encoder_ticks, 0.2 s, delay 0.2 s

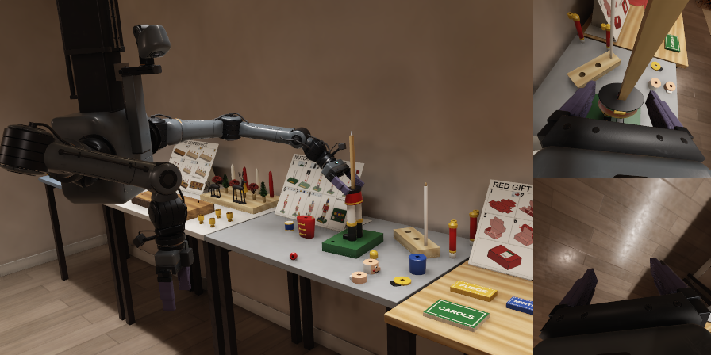R joints -27 110 14 125 -68 6 134, 349 -417 981, 0 0 -100, 0 100 0, 94. L joints 83 57 -94 66 -29 16 -103, 732 409 1015, 69 -39 -61, -49 -87 0, 89. Torso joints 429. Base. Camera 825 -1502 1532, -21 95 -23, 98 20 -7
1738,3302,2211,3475,1274,2122,3572,94,2991,2694,984,2796,1713,2231,881,89,429,0,0,2048

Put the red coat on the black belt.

1738,3302,2211,3475,1274,2122,3572,94,3009,2748,991,2861,1691,2218,886,89,429,0,0,2048
